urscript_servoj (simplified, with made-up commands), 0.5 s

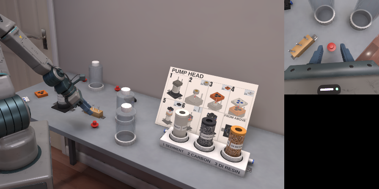R joints -114 41 -61 141 2 -1 64, 351 270 903, 62 -3 -78, -2 -100 2, 47. Torso joints 519. Base. Camera 200 -775 1497, 33 84 -44, 94 -34 6
servoj([-1.9903, 0.7169, -1.0713, 2.4657, 0.0328, -0.0120, 1.1240])
rq_move(146)
set_torso([0.519])
set_base([0.000, 0.000, 0.0000])

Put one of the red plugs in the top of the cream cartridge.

servoj([-1.9587, 0.7403, -1.0165, 2.4679, 0.0501, -0.0400, 1.1370])
set_base([0.000, 0.000, -0.0001])
